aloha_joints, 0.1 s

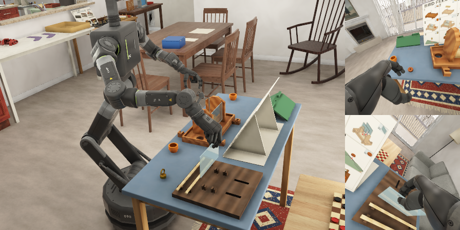R joints 51 55 -41 63 53 -57 19, 584 -527 156, 1 0 -100, 96 -29 1, 0, tips 15 41 124, 23 54 125, 7 53 125, -10 41 58, -21 40 52. L joints 5 53 -37 133 8 -64 82, 371 187 113, 18 -33 -93, -96 -25 -10, 60, tips 15 -9 124, 24 -84 125, 7 -84 125, -9 -40 66, -21 -40 59. Torso joints 362. Base. Camera 739 -1654 860, -24 86 -44, 97 23 -8
[0.087, 0.928, -0.639, 2.321, 0.147, -1.112, 1.425, 0.63, 0.015, -0.009, 0.124, 0.024, -0.084, 0.125, 0.007, -0.084, 0.125, -0.009, -0.040, 0.066, -0.021, -0.040, 0.059, 0.887, 0.951, -0.721, 1.097, 0.923, -0.988, 0.323, 0.00, 0.015, 0.041, 0.124, 0.023, 0.054, 0.125, 0.007, 0.053, 0.125, -0.010, 0.041, 0.058, -0.021, 0.040, 0.052, 0.362, 0.000, 0.000, 0.000]

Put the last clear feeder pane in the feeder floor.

[0.087, 0.928, -0.639, 2.321, 0.146, -1.112, 1.425, 0.63, 0.015, -0.009, 0.124, 0.024, -0.084, 0.125, 0.007, -0.084, 0.125, -0.009, -0.040, 0.066, -0.021, -0.039, 0.059, 0.852, 0.991, -0.721, 1.346, 0.851, -1.106, 0.523, 0.00, 0.018, 0.059, 0.116, 0.022, 0.046, 0.122, 0.006, 0.043, 0.120, -0.010, 0.042, 0.056, -0.021, 0.041, 0.052, 0.362, 0.000, 0.000, 0.000]
